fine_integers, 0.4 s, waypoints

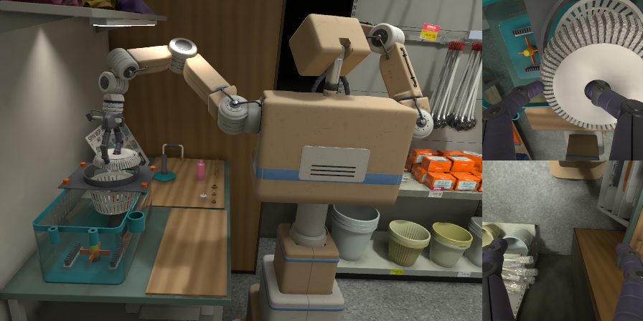R 390 -118 474, 0 0 -100, 0 100 0, 126, tips 0 -74 146, 0 74 147. L 66 665 281, -18 4 -98, 97 -16 -18, 45, tips 0 32 146, 0 -30 146. Base. Camera -992 333 711, 93 -8 -37, -5 -100 7
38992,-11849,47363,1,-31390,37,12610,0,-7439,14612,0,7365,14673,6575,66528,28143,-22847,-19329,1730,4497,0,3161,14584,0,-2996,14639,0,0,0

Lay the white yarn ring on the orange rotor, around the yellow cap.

39034,-11872,47344,-1,-31381,38,12610,0,-7436,14613,0,7360,14675,-9637,67687,26868,-21326,-21104,1928,3020,0,1518,14111,0,-630,13864,-20,2,1
